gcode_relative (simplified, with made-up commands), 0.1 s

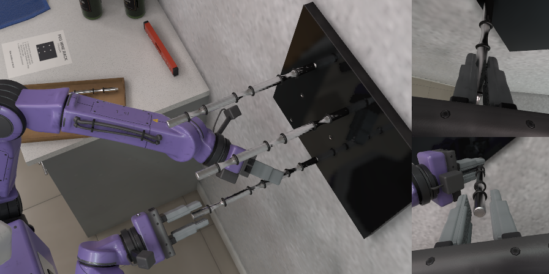R 449 1 1347, 100 1 0, 1 -89 -46, 27. L 625 7 1351, 71 -57 -40, 0 -57 82, 14. Camera 287 -253 2269, 24 39 -89, 89 -44 5

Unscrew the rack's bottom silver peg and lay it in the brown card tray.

T1 G91 G1 X0.0 Y0.0 Z0.0 A12.9 B0.1 C0.0 S26.8
T2 G91 G1 X0.0 Y0.0 Z0.0 A0.0 B0.0 C0.0 S12.9
